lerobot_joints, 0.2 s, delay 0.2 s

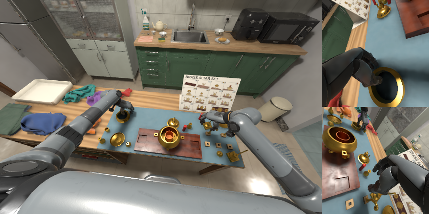R joints -7 52 -14 128 54 -63 -12, 448 -230 204, -2 -1 -100, 70 72 -2, 42, tips 17 18 124, 26 76 125, 6 76 124, -13 40 67. L joints 27 39 -28 65 71 -64 -59, 574 331 55, -9 15 -98, -46 87 18, 35, tips 17 -21 124, 26 -72 125, 6 -72 124, -13 -40 67. Torso joints 806. Base. Camera 124 8 772, 60 7 -80, 11 -99 0
{"right_j1.pos": -7.5, "right_j2.pos": 51.6, "right_j3.pos": -14.2, "right_j4.pos": 128.2, "right_j5.pos": 54.1, "right_j6.pos": -62.5, "right_j7.pos": -11.7, "right_grip.pos": 44, "right_thumb_x.pos": 17.0, "right_thumb_y.pos": 17.6, "right_thumb_z.pos": 123.8, "right_index_x.pos": 26.2, "right_index_y.pos": 76.1, "right_index_z.pos": 124.9, "right_middle_x.pos": 5.6, "right_middle_y.pos": 76.3, "right_middle_z.pos": 124.4, "right_ring_x.pos": -13.1, "right_ring_y.pos": 40.1, "right_ring_z.pos": 66.7, "left_j1.pos": 26.5, "left_j2.pos": 39.1, "left_j3.pos": -27.6, "left_j4.pos": 64.7, "left_j5.pos": 71.1, "left_j6.pos": -63.8, "left_j7.pos": -59.4, "left_grip.pos": 36, "left_thumb_x.pos": 16.6, "left_thumb_y.pos": -21.4, "left_thumb_z.pos": 123.7, "left_index_x.pos": 25.8, "left_index_y.pos": -72.4, "left_index_z.pos": 124.7, "left_middle_x.pos": 5.6, "left_middle_y.pos": -72.4, "left_middle_z.pos": 124.4, "left_ring_x.pos": -13.1, "left_ring_y.pos": -40.4, "left_ring_z.pos": 67.1, "t1.pos": 805.6, "forward.pos": 0.0, "left.pos": 0.0, "turn_left.pos": 0.0}

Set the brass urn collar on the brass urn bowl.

{"right_j1.pos": -7.5, "right_j2.pos": 51.6, "right_j3.pos": -14.3, "right_j4.pos": 128.3, "right_j5.pos": 54.1, "right_j6.pos": -62.5, "right_j7.pos": -11.6, "right_grip.pos": 44, "right_thumb_x.pos": 16.9, "right_thumb_y.pos": 17.5, "right_thumb_z.pos": 123.8, "right_index_x.pos": 26.0, "right_index_y.pos": 76.2, "right_index_z.pos": 124.8, "right_middle_x.pos": 5.6, "right_middle_y.pos": 76.4, "right_middle_z.pos": 124.3, "right_ring_x.pos": -13.1, "right_ring_y.pos": 40.1, "right_ring_z.pos": 66.6, "left_j1.pos": 27.6, "left_j2.pos": 36.9, "left_j3.pos": -28.6, "left_j4.pos": 60.0, "left_j5.pos": 70.7, "left_j6.pos": -61.8, "left_j7.pos": -61.8, "left_grip.pos": 32, "left_thumb_x.pos": 16.6, "left_thumb_y.pos": -24.4, "left_thumb_z.pos": 123.7, "left_index_x.pos": 25.8, "left_index_y.pos": -69.4, "left_index_z.pos": 124.7, "left_middle_x.pos": 5.6, "left_middle_y.pos": -70.4, "left_middle_z.pos": 124.4, "left_ring_x.pos": -13.1, "left_ring_y.pos": -40.8, "left_ring_z.pos": 66.8, "t1.pos": 805.6, "forward.pos": 0.0, "left.pos": 0.0, "turn_left.pos": 0.0}
